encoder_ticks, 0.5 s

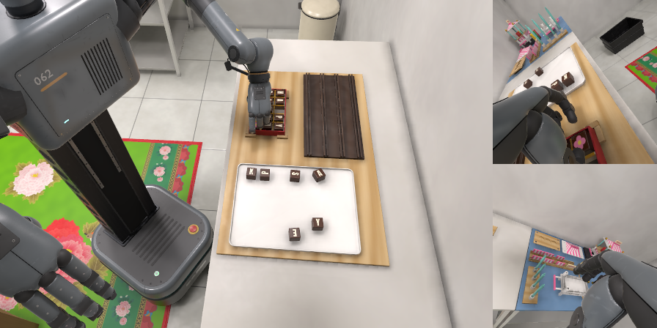R joints 28 76 17 119 -102 102 -148, 461 -257 456, 1 -1 -100, 100 0 1, 96, tips 17 -13 122, 29 106 123, 6 107 125, -18 107 121. L joints -45 63 10 132 79 -47 -45, 326 361 47, 0 1 -100, -62 79 1, 21, tips 17 -20 108, 26 -72 109, 6 -43 72, -13 -41 64. Torso joints 712. Camera 731 -229 890, -34 44 -83, 82 57 -3
2363,2918,2243,3401,889,3211,360,96,17,-13,122,29,106,123,6,107,125,-18,107,121,1531,2762,2163,3549,2947,1517,1541,21,17,-20,108,26,-72,109,6,-43,72,-13,-41,64,712

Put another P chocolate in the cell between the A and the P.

2359,2917,2247,3400,889,3212,360,96,17,-13,122,29,106,124,6,107,125,-18,107,121,1735,2777,1986,3566,2771,1499,1777,21,17,-20,107,27,-72,109,6,-43,74,-13,-41,66,712
